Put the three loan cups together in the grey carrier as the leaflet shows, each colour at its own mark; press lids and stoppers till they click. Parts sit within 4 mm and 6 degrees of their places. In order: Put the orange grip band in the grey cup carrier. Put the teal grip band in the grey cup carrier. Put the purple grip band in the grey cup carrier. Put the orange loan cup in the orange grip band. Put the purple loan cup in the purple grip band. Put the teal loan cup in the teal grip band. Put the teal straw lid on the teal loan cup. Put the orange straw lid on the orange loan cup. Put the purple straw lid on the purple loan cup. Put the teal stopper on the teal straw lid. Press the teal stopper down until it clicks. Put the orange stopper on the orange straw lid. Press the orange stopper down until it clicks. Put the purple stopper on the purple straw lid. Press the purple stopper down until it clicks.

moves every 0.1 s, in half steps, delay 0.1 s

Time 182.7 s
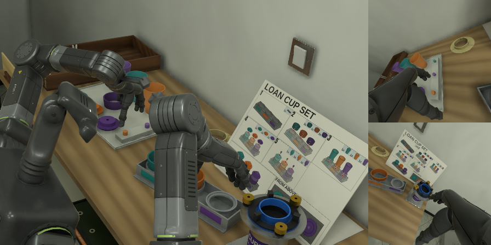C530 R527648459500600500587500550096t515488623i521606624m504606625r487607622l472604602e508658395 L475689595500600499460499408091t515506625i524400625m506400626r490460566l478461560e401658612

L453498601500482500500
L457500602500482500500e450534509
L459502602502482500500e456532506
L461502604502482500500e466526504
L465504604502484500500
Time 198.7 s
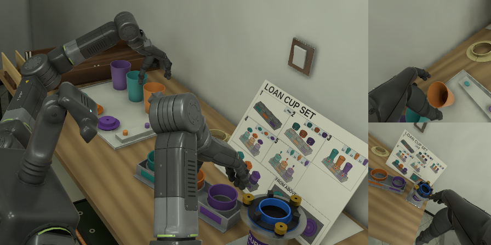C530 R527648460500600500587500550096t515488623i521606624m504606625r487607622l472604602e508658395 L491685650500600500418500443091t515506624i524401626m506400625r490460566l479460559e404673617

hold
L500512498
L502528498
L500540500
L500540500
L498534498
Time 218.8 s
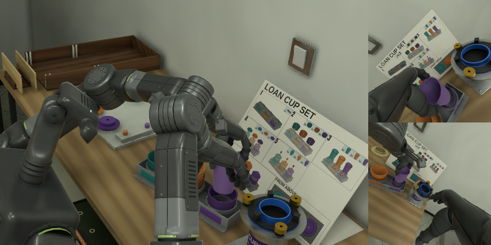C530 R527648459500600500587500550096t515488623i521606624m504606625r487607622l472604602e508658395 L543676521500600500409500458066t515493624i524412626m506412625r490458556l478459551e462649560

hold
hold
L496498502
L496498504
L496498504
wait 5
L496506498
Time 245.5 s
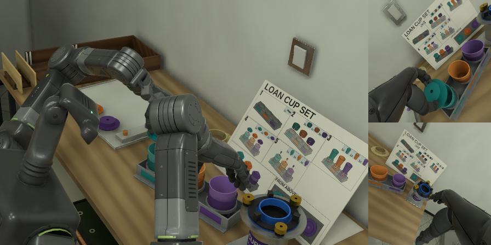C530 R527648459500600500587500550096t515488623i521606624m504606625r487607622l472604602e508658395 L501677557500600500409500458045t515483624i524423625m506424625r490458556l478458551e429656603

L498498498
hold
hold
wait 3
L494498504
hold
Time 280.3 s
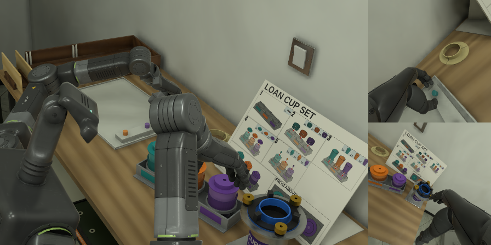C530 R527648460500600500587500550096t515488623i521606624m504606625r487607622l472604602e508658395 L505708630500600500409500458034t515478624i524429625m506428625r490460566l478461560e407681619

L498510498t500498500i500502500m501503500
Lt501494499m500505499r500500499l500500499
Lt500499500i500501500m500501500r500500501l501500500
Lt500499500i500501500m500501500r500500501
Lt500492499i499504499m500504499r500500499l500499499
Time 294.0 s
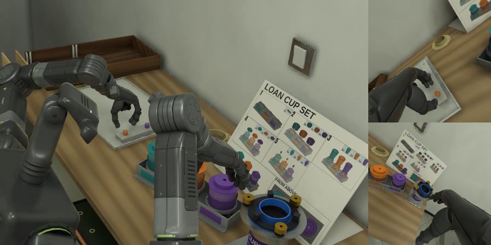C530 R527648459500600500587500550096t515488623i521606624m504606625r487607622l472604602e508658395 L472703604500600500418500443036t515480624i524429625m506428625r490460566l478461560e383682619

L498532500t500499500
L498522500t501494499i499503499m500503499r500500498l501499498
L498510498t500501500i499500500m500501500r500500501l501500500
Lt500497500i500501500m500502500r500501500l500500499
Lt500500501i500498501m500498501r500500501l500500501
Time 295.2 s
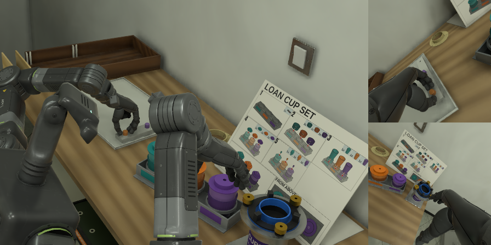C530 R527648460500600500587500550096t515488623i521606624m504606625r487607622l472604602e508658395 L472710604500600500417500444020t515471624i524436625m506437625r490460566l479461560e381685619

Lt500496500i500506500m500505500
Lt500496500i500506500m500505500
Lt500496500i500506500m500505500
Lt500501500i500500499
Lt500495498i499503498m500502498r500500499l500500499
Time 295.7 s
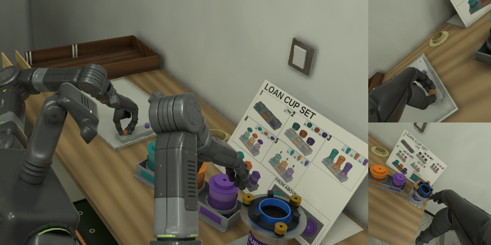C530 R527648460500600500587500550096t515488623i521606624m504606625r487607622l472604602e508658395 L472710604500600500417500444010t515468625i524443626m506443626r490460566l479461560e381685619

Lt501490497i499505498m500503498r500500497l500500498
Lm500502498l501500497
L500488500r500500497
L500470500m500503498r500500497l501499497
L502446496m500504498r500500497e512472497
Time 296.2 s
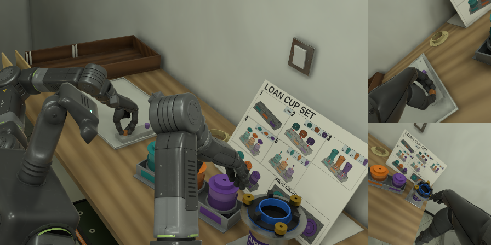C530 R527648460500600500587500550096t515488623i521606624m504606625r487607622l472604602e508658395 L472710604500600500417500444008t515467624i524444626m506444625r490460563l479461557e381685619

L503430490r500500497l500500498
L513418479500502500500r500500497l500500498
L524412465500504500500l500500498
L540410450500506500500t501491497r500499498l500499498
L549418435500506500500i498506498l500499498
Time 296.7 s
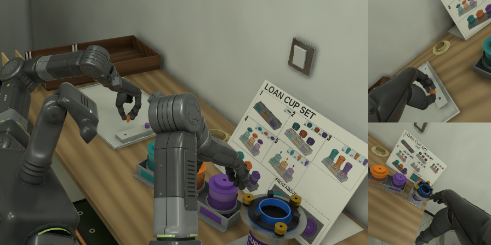C530 R527648460500600500587500550096t515488623i521606624m504606625r487607622l472604602e508658395 L475692600500600500417500445008t515467624i524444626m507444625r490460559l479460553e389676618

L556430425500506500500t501490497r500499498e579432476
L560440419500508500500r499499499l500499499
L564452415500508500500r499499499
L568462412500508500500r500498499
L568472410500506500500
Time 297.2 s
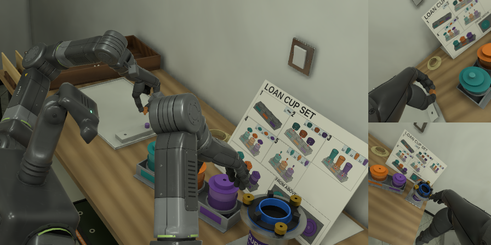C530 R527648459500600500587500550096t515488623i521606624m504606625r487607622l472604602e508658395 L490675581500600500413500450008t515467624i524444626m507444625r490458556l478458551e410660611

L568482410500506498500m499505498e580460450
L566492413500506498500t501489497e573466448
L566500415500506498500e575476446
L564510417500506498500e573486448
L562520421500506498500e567492448
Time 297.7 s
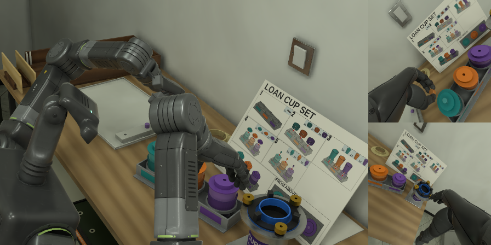C530 R527648459500600500587500550096t515488623i521606624m504606625r487607622l472604602e508658395 L506671560500600500411500454008t515466624i524444626m506444625r490457556l478458551e431650598

L553522431500504498500
L541526444
L530522458500502498500
L519518473
L509512486
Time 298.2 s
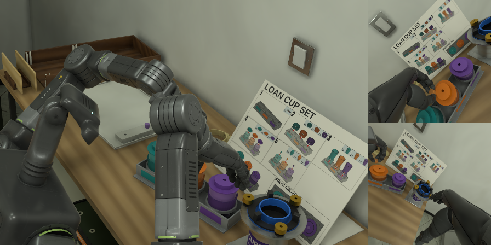C530 R527648459500600500587500550096t515488623i521606624m504606625r487607622l472604602e508658395 L520678541500600500409500458007t515466624i524444626m506444625r490457556l478458551e445649587

L502504494
L500500498
hold
L498500500
hold
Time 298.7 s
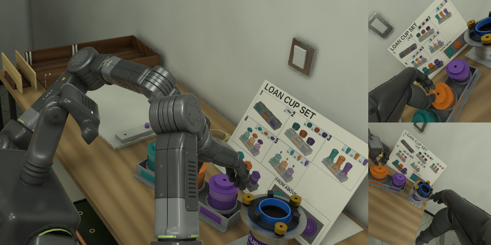C530 R527648459500600500587500550096t515488623i521606624m504606625r487607622l472604602e508658396 L522679539500600500409500458007t515466624i524444626m506444625r490457556l478458551e446650586

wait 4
L496496502
hold
hold
Li499507497m500504498
hold
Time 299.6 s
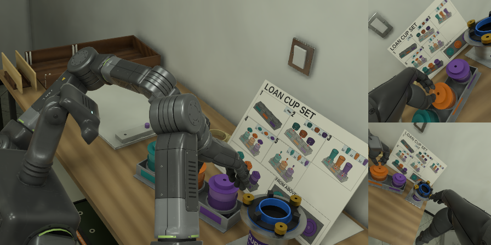C530 R527648459500600500587500550096t515488623i521606624m504606625r487607622l472604602e508658395 L522680539500600500409500458007t515466624i524444626m506444625r490457556l478458551e446650586

hold
hold
hold
hold
L498508500
L500516498
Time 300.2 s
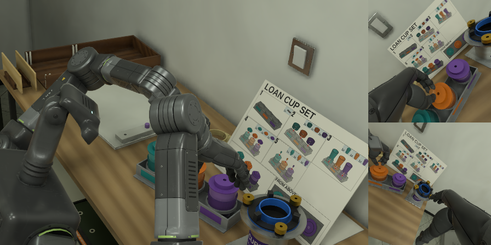C530 R527648459500600500587500550096t515488623i521606624m504606625r487607622l472604602e508658395 L522680539500600500409501458007t515466624i524444625m506444625r490457556l478458551e446650586

L500520498
L498516500
L496512500
L496508500
L496508500
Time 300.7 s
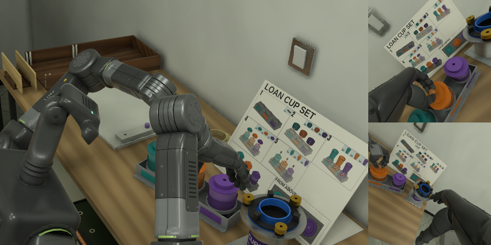C530 R527648459500600500587500550096t515488623i521606624m504606625r487607622l472604602e508658395 L522684539500600500409500458007t515466624i524444625m506444625r490457556l478458551e447652587

L498508502
L498506502
L498502500
L496500500
hold
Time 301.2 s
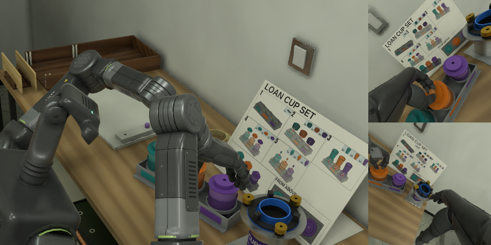C530 R527648459500600500587500550096t515488623i521606624m504606625r487607622l472604602e508658395 L522686539500600500409500458007t515466624i524444625m506444625r490457556l478458551e448653587

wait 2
Lt501494498i499503499m500502499
Lt500499500i500500501m500500501
L498498500t500501500i500499500m500499500
Lt500502500i500499499m500499499
Lt500502500i500498499m500498499
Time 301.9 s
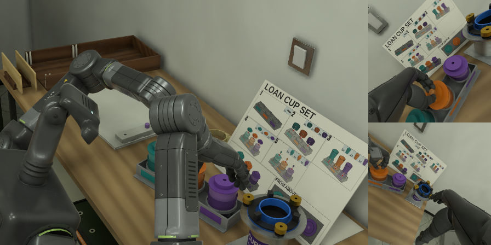C530 R527648459500600500587500550096t515488623i521606624m504606625r487607622l472604602e508658395 L522686539500600500409500458010t515467624i524443626m506443626r490457556l478458551e448653587

Lt500503500i500497500m500497500
Lt500507500i500491500m500490500r500502504l500501503
Lt500505500
Lt500502500m500494500r500502507l501502506
hold
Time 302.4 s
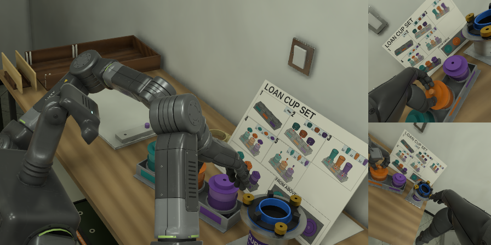C530 R527648459500600500587500550096t515488623i521606624m504606625r487607622l472604602e508658395 L522686539500600500409500458026t515474624i524434625m506433625r490459560l478459554e448653587

Lr500501504l500500503
L496496502i499500500l500500502
L496492500r500500502
L498486500
L500482502l500500501e500490492
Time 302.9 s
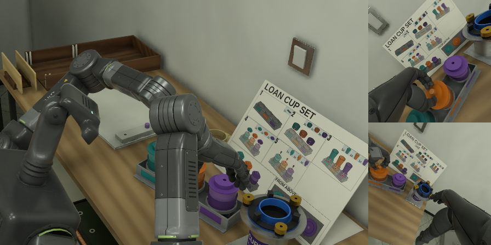C530 R527648459500600500587500550096t515488623i521606624m504606625r487607622l472604602e508658395 L522685539500600500409500458026t515474624i523433625m506433625r490460565l479461559e447652587

L504480504
L510484507
L519490511
L521496513
L514502509
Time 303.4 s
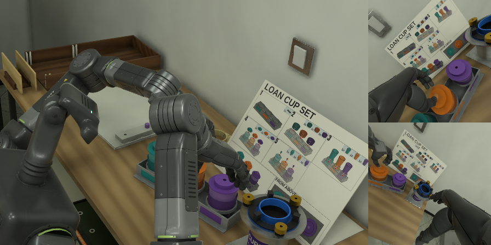C530 R527648459500600500587500550096t515488623i521606624m504606625r487607622l472604602e508658395 L526682540500600500409500458026t515474624i523433625m506433625r490460566l478461559e448651586

L506506506500500500500
L500510502
L496512500
L496518502
L498522502
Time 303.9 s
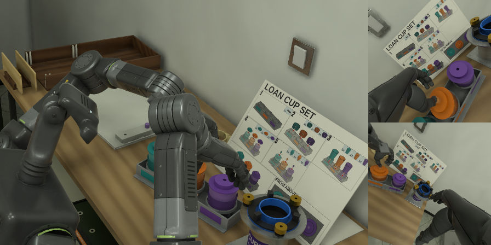C530 R527648459500600500587500550096t515488623i521606624m504606625r487607622l472604602e508658395 L527683541500600500409500458025t515473624i523433625m506433625r490460566l478461559e449652585

L500526504t500501501
L500528502t500502501
hold
hold
Lt501503502
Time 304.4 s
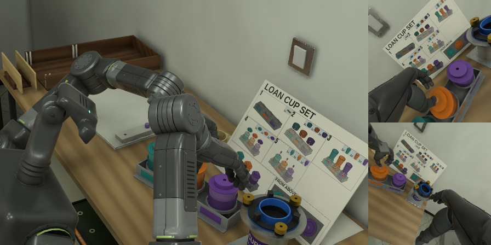C530 R527648459500600500587500550096t515488623i521606624m504606625r487607622l472604602e508658395 L527683541500600499409500458025t514472623i523433625m506433625r490460566l478461559e449653586

hold
hold
L498512502t502511501i500493500m500493500
L498496504t502515501i500492500m500492500
L496478504t502516501e492486494
L488464509t501514500e486480497
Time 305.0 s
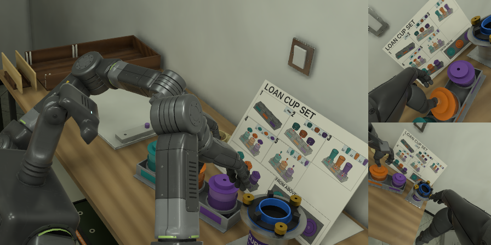C530 R528649459499600500587501550096t515488623i521606624m504606625r487607622l472604602e508658395 L528683542499600499409499458040t516481625i523426625m506426625r490460566l478461559e450653585

L475460529t499501499
L465474554t499495499
L458492576t499494500
L454502588t499496500
L453508591e439522559
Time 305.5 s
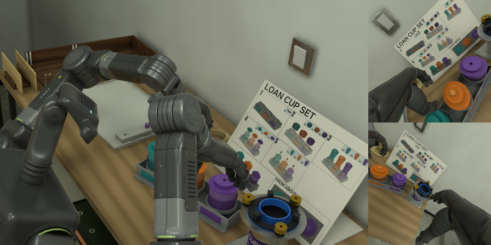C530 R527648459500600500587500550096t515488623i521606624m504606625r487607622l472604602e508658395 L521677553500600500409500458044t516483624i523425625m506425625r490460566l478461559e442652592

L452510585e439522553
L452514583e439528551
L452514583e440532547
L450520589e436536545
L449522593e432540544
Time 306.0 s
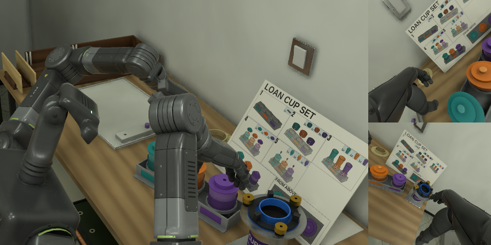C530 R527648459500600500587500550096t515488623i521606624m504606625r487607622l472604602e508658395 L510680573501600500409501458043t515482624i523425625m506425625r490460566l478461559e426658606

L447524595e430542540
L449526593e430542534
L449530593
L450536589
L454538582
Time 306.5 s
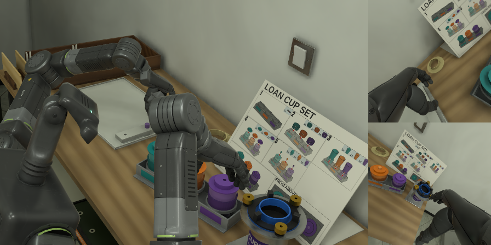C530 R527648459500600500587500550096t515488623i521606624m504606625r487607622l472604602e508658395 L497688600500600500409500458043t515482624i523425625m506425625r490460566l478461559e408669616

L460538572
L467536558
L476532543
L483526529
L489518519500500500500
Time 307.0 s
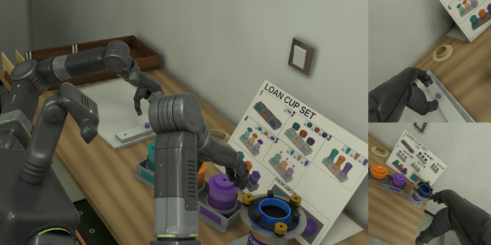C530 R527648460500600500587500550096t515488623i521606624m504606625r487607622l472604602e508658395 L489698616500600500409500458043t515482624i523425625m506425625r490460566l478461560e395679619

L492510508
hold
L498500500
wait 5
L500498496
hold
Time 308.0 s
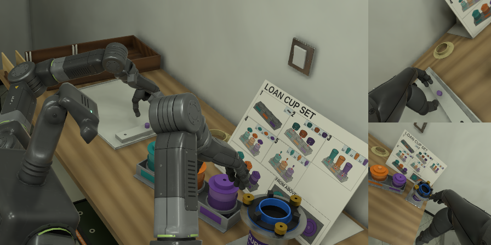C530 R527648460500600500587500550096t515488623i521606624m504606625r487607622l472604602e508658395 L488700618500600500409500458043t515482624i523425625m506425625r490460566l478461559e393681620

hold
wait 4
L502510498t500496500i500504500m500504500
L506526498e498504502
L504538498t500496500i500504500m500504500e494508502
L500540500t500499500i501500500m500500501e492508502
